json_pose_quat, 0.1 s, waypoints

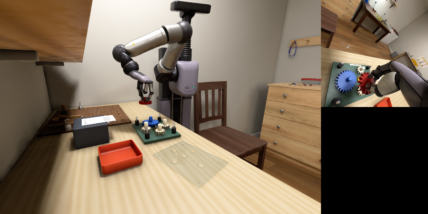R 352 -340 925, 0 0 -100, 67 74 0, 9, tips 13 28 104, 20 50 105, 5 49 105, -8 35 47. Base. Camera 945 -478 1043, -92 32 -25, 33 95 0
{"arm": {"position": [0.352, -0.340, 0.925], "rotation": [0.001, -0.358, -0.934, 0.002], "gripper": 0.009, "thumb": [0.013, 0.028, 0.104], "index": [0.020, 0.050, 0.105], "middle": [0.005, 0.049, 0.105], "ring": [-0.008, 0.035, 0.047]}, "base": [0.000, 0.000, 0.000]}

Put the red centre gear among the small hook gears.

{"arm": {"position": [0.373, -0.319, 0.924], "rotation": [0.000, -0.294, -0.956, 0.001], "gripper": 0.000, "thumb": [0.014, 0.039, 0.101], "index": [0.019, 0.044, 0.103], "middle": [0.005, 0.044, 0.103], "ring": [-0.008, 0.035, 0.048]}, "base": [-0.001, 0.000, 0.000]}
